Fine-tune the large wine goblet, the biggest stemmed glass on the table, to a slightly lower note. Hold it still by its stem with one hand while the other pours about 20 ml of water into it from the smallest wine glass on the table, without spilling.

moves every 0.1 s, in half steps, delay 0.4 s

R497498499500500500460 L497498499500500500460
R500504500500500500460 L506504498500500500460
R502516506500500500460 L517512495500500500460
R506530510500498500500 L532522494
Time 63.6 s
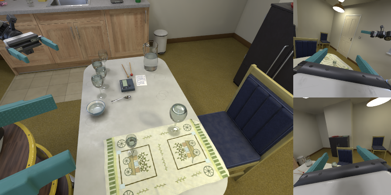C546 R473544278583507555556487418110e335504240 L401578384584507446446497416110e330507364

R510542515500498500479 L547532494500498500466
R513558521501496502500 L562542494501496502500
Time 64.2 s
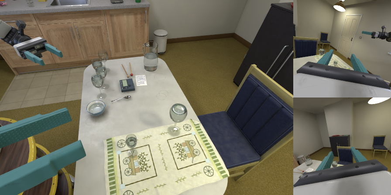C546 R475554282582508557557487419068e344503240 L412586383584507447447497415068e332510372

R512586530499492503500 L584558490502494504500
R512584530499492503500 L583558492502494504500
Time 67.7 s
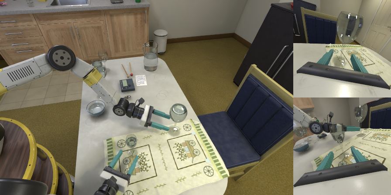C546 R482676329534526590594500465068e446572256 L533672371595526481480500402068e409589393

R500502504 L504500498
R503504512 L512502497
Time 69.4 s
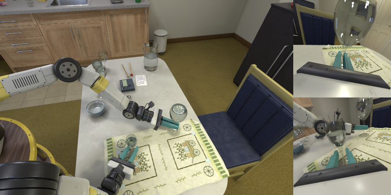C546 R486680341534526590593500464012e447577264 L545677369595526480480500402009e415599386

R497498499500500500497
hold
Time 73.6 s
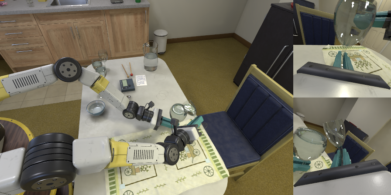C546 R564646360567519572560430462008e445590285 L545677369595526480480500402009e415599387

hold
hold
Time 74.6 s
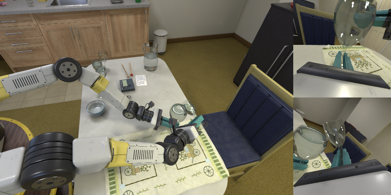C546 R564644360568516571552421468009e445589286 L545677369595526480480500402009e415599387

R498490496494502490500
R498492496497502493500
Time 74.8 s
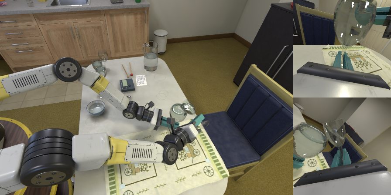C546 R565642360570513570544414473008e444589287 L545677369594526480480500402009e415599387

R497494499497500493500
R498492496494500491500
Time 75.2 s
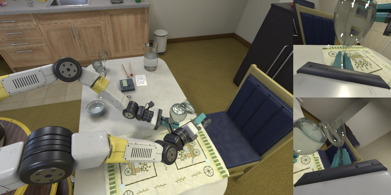C546 R566640359571510569535409478008e444588288 L545677369594526480480500402009e415599387

R497492499495500493500
R499492498496500491500
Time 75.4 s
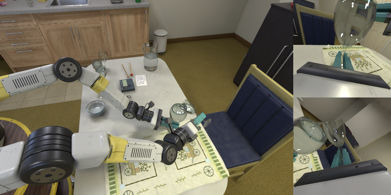C546 R566640359572509569532407480008e444588288 L545677369595526480480500402009e415599387

R497492497496500491500
R497494497
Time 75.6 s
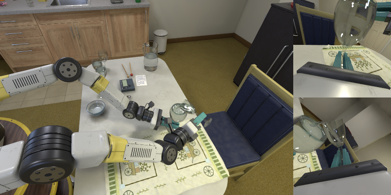C546 R566639359572509569529406482008e444588288 L545677369595526480480500402009e415599387

hold
hold
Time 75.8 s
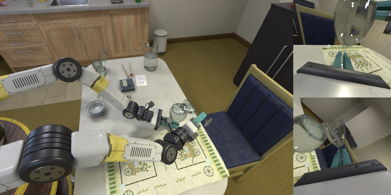C546 R566638359572508569526405483008e444588288 L545677369594526480480500402009e415599387

R497498497501500502500
R496504500506500509500
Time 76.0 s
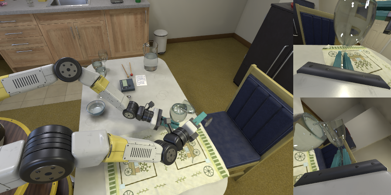C546 R566638359572507569524404484008e444588288 L545677369595526480480500402009e415599387

R494510500510500515500
R494514500513500521500
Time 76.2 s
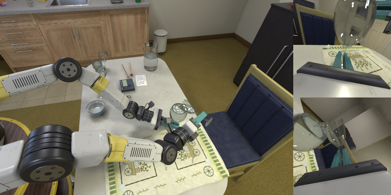C546 R566638359572507569524404484008e444588288 L545677369594526480480500402009e415599387

R493514499514500524500
R490514502517500526500
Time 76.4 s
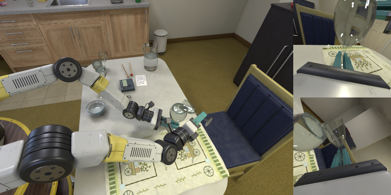C546 R566638359572508569527405483008e444588288 L545677369595526480480500402009e415599387

R490514502517500526500
R490514502517498526500
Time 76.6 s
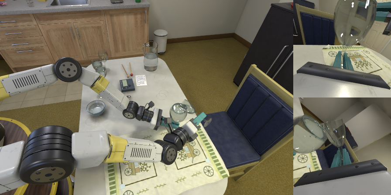C546 R566640359571510569534408478008e444589288 L545677369594526480480500402009e415599387

R494514500514498524500
R495512498513500521500
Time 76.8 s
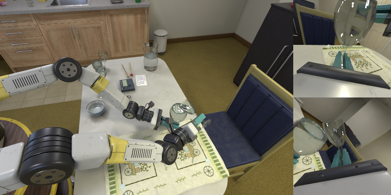C546 R565642359570513570543414473008e444589287 L545677369595526480480500402009e415599387

R495510498511500517500
hold
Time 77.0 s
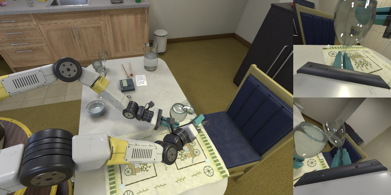C546 R564644360569515571551420468008e445590286 L545677369594526480480500402009e415599387

hold
R496498500500500500500
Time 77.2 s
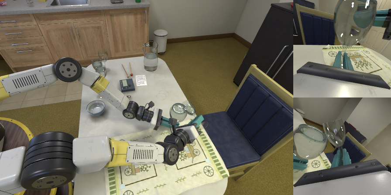C546 R564646360567517572557426464008e445591285 L545677369595526480480500402009e415599387

hold
hold
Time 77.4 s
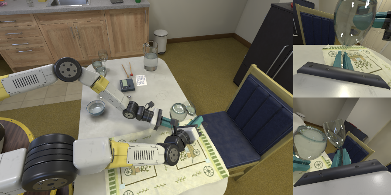C546 R564647360566518572560430462008e445591285 L545677369595526480480500402009e415599387

hold
hold
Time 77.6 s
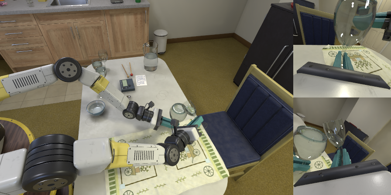C546 R564647360566518572560430462008e445592285 L545677369595526480480500402009e415599387

hold
hold
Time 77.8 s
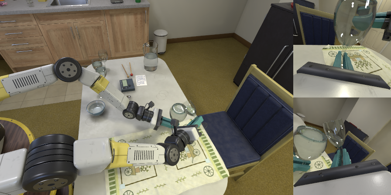C546 R564647360566518572560430462008e445592285 L545677369595526480480500402009e415599387

hold
hold
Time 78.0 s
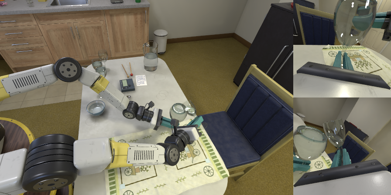C546 R564647360566518572560430462008e445592285 L545677369595526480480500402009e415599387

hold
R489498494502500504500
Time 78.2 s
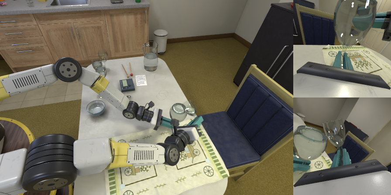C546 R564647360566518572560430463008e445592285 L545677369595526480480500402009e415599387

R480500487505500507500
R468498474508500510500
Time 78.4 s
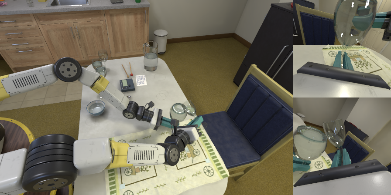C546 R564647360566518572560430463008e445592285 L545677369595526480480500402009e415599387

R454496462510500515500
R439498451513500521500e495438472
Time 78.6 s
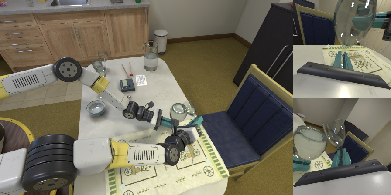C546 R564647360566519573561430462008e445591284 L545677369595526480480500402009e415599387

R429500447514498524500
R421504450515496526500
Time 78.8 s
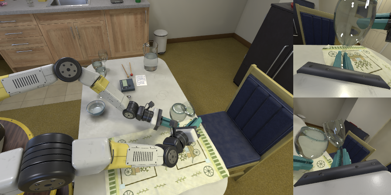C546 R561647357566519573563434460008e445586282 L545677369594526480479500402009e415599387

R417506454515494526500
R411512461515492526500
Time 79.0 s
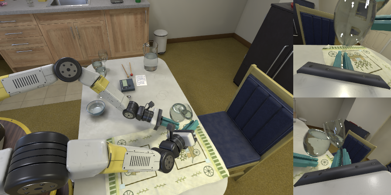C546 R557647354565520573567439458008e445582280 L545677369594526480479500402009e415599387

R408516466514490524500
R409520472514490524500
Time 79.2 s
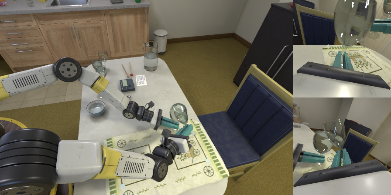C546 R546648346562522575574450455008e444571274 L545677369594526480479500402009e415599387

R407522479514490524500e498490475
R406528486512490523500
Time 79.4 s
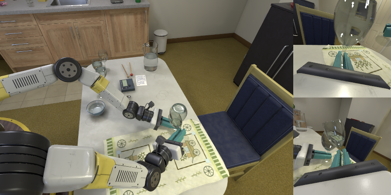C546 R537649342558524578579460454008e443566269 L545677369594526480479500402009e415599387

R407532495511488521500
R409538500510488520500
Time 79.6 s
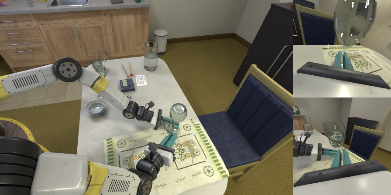C546 R527651339553525581584470455008e442563265 L545677369594526480479500402009e415599387

R411544504509490518500
R417550508507492517500
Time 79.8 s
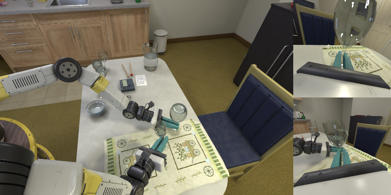C546 R517654337548526584588479456008e442561263 L545677369594526480479500402009e415599387

R422552510505492513500
R432554514504494509500
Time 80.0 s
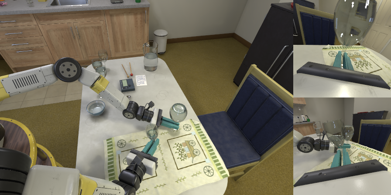C546 R508659337543526587590488459008e442562261 L545677369594526480480500402009e415599387

R447556513503496507500
R465548510e513546516
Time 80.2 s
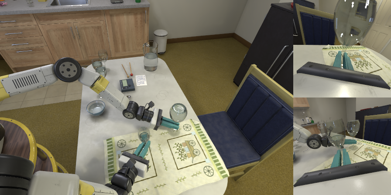C546 R499664338539526588592494461008e443565260 L545677369595526480480500402009e415599387

R483536505
R493524503
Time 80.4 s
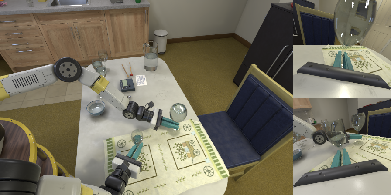C546 R491670339536526590593498463008e445569260 L545677369595526480480500402009e415599387

R496514500
R497504499
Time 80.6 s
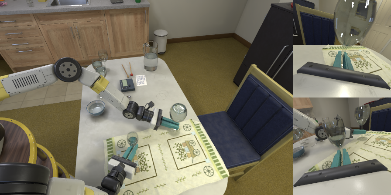C546 R487676340535526590593500464008e446574262 L545677369595526480480500402009e415599387

hold
hold
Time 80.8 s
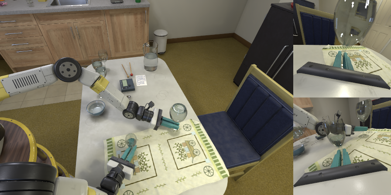C546 R486679341534526590593500464008e447575263 L545677369595526480480500402009e415599387

hold
hold
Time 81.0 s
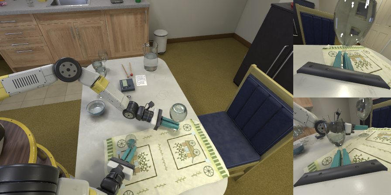C546 R486680341534526590593500464008e447577263 L545677369595526480480500402009e415599387

R500498500
hold
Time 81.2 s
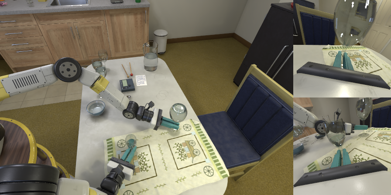C546 R486680341534526590593500464008e447577263 L545677369595526480480500402009e415599387

hold
hold
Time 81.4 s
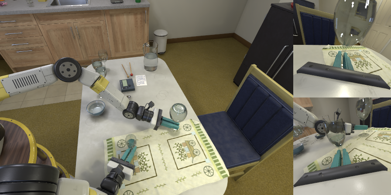C546 R486680341534526590593500464008e447577263 L545677369595526480480500402009e415599387

R498498501500500500532 L497496499500500500531
hold
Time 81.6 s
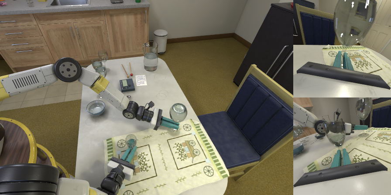C546 R486680341534526590593500464008e447577263 L545677369595526480480500402009e415599387

hold
R499498498
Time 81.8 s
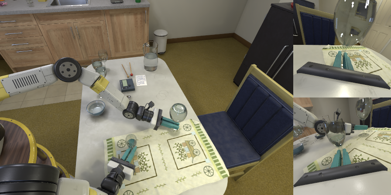C546 R486680341534526590593500464008e447577263 L545677369595526480480500402009e415599387

hold
hold
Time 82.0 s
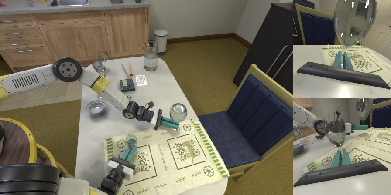C546 R486680341534526590593500464008e447577263 L545677369594526480480500402009e415599387

hold
hold
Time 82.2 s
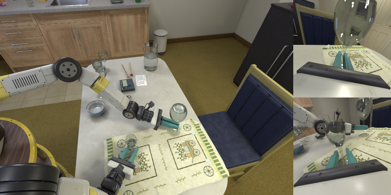C546 R486680341534526590593500464040e447577263 L545676369595526480480500402030e415599387

R496498495500500500540 L491498499500500500540
R492494486500500500540 L483494500500500500540
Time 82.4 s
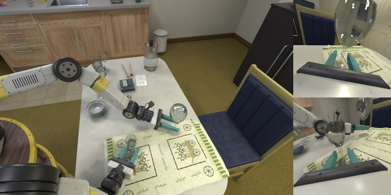C546 R487680341534526590593500464040e447577263 L545676369595526480480500402040e415599387

R487488468500500500540 L467488505500500500540
R480482452502500499540 L448482510500500500530
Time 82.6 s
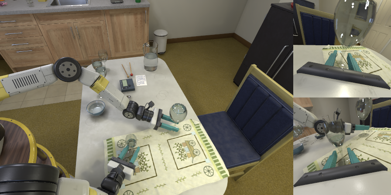C546 R487680341534526590593500464040e447577263 L545676369594526480480500402040e415599387

R475474439502500499540 L434472514
R471468430500500500530 L426466515
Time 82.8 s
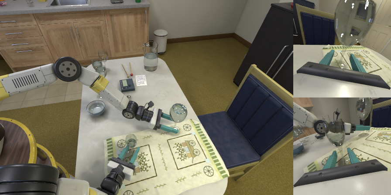C546 R486680340534526590593500464046e447576262 L544676369594526480480500402080e414598387

R472464431 L427462512
R475460439 L435460511
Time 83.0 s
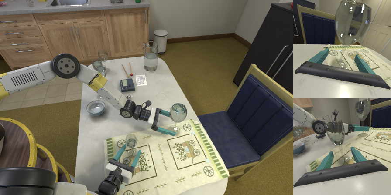C546 R485678336534526590593501464078e447575261 L540675370594526480480500402109e413596389

R481464454 L452464509
R487474473 L469472504
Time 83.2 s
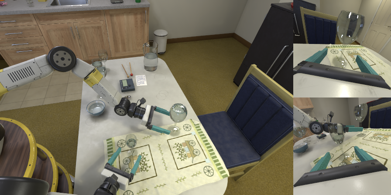C546 R481675327535526590593500464110e445570254 L530671372595526481480500402110e408586394

R494486485 L483484500
R498492494
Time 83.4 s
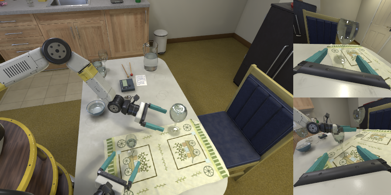C546 R479670320535526590593500464110e444566249 L523667373595526481480500402110e404580397

hold
hold
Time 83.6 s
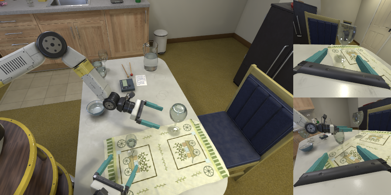C546 R477668317535526590593500464110e443564248 L520664374595526481480500402110e402577398

hold
hold
